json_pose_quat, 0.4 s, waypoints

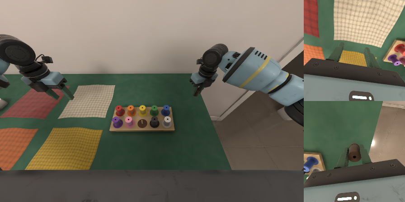R 583 -244 70, 1 0 -100, 32 -95 0, 30. L 495 400 131, 0 1 -100, -3 -100 -1, 59. Base. Head 0 52. Camera 198 0 478, 62 0 -79, 0 -100 0
{"right": {"position": [0.583, -0.244, 0.070], "rotation": [0.000, 0.987, 0.160, 0.006], "gripper": 0.030}, "left": {"position": [0.495, 0.400, 0.131], "rotation": [0.003, -1.000, 0.014, 0.000], "gripper": 0.059}, "base": [0.000, 0.000, 0.000], "head": [0.001, 0.906]}

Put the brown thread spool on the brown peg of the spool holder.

{"right": {"position": [0.553, -0.194, 0.110], "rotation": [0.001, 0.987, 0.160, 0.005], "gripper": 0.026}, "left": {"position": [0.494, 0.400, 0.131]}, "head": [0.010, 0.906]}
